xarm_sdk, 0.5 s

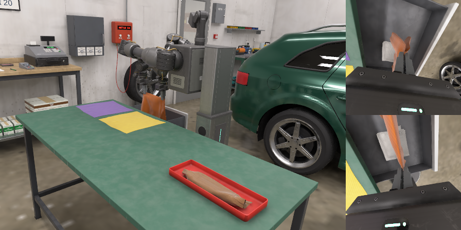R 342 23 890, 10 -14 -99, 1 -99 14, 4. L 551 25 890, -4 -14 -99, 2 -99 14, 3. Base. Camera -1084 1288 1389, 68 -66 -31, -68 -73 5
right.set_servo_cartesian([341.5, 23.1, 889.7, 172.0, -5.8, 1.4])
right.set_gripper_position(29)
left.set_servo_cartesian([551.5, 25.2, 890.2, 172.1, 2.1, 0.8])
left.set_gripper_position(19)
base.move(0.0, 0.0, 0.0)

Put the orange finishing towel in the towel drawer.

right.set_servo_cartesian([327.8, -49.1, 859.3, 164.6, -2.3, 1.1])
right.set_gripper_position(38)
left.set_servo_cartesian([538.2, -46.5, 859.8, 164.7, 2.0, 0.0])
left.set_gripper_position(33)
